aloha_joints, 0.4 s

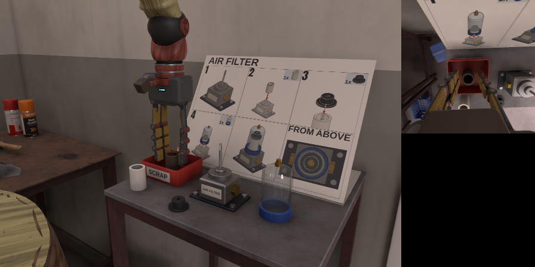R joints -31 14 36 95 0 35 11, 484 274 55, 0 0 -100, 34 -94 0, 48. Torso joints 249. Camera 154 -320 305, 54 79 -29, 82 -57 0
[-0.541, 0.243, 0.629, 1.655, 0.000, 0.608, 0.193, 0.36, 0.249]

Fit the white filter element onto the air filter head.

[-0.566, 0.105, 0.611, 1.758, 0.000, 0.661, 0.219, 0.36, 0.249]
